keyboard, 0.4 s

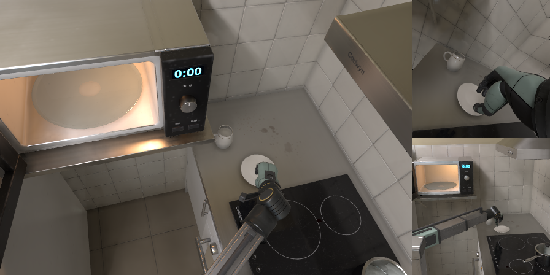R 263 937 472, 4 96 26, 17 -26 95, 25, tips 15 27 124, 23 67 126, 6 67 126, -10 40 66. Camera 1045, 7 83 56, 100 -8 0

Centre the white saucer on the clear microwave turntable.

> d4 f14 w6 e1
